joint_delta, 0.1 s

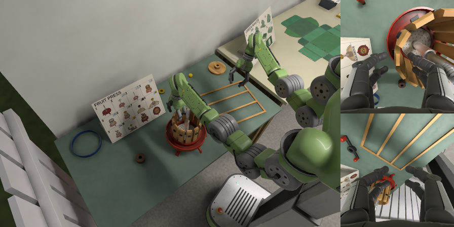R joints 30 -5 84 23 140 150 -99, 479 -335 195, -1 40 -92, -97 -22 -8, 35, tips 19 -26 147, 18 26 147, -18 26 147, -18 -26 146. L joints -16 32 45 19 39 -117 40, 634 44 160, 2 0 -100, -97 25 -2, 42, tips 19 29 147, 18 -29 147, -18 -29 147, -18 45 147. Torso joints 777. Base. Camera 201 627 1220, 36 -43 -83, -77 -63 0

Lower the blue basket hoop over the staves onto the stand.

R500500500500500500500499t500500500i500499500m500500500r500501500 L500500500500500500500503t500501500i500498500m500498500r500497500 B500500500
